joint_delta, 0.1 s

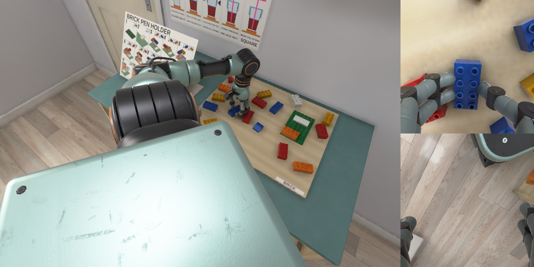R joints -27 19 100 17 -72 -67, 249 -332 608, 0 0 -100, 34 94 0, 126, tips 0 -75 146, 12 74 147, -12 74 147. L joints -3 62 91 62 -87 -75, 408 543 832, 0 0 -100, -25 97 0, 25, tips 0 21 144, 12 -22 146, -12 -22 146. Torso joints 702. Base. Head 71 55. Camera 75 69 1452, 19 53 -82, 94 -33 0

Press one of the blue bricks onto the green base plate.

Ri500500500m500500500 L497536520535495521485t500469485i500526489m500524490 B500500500
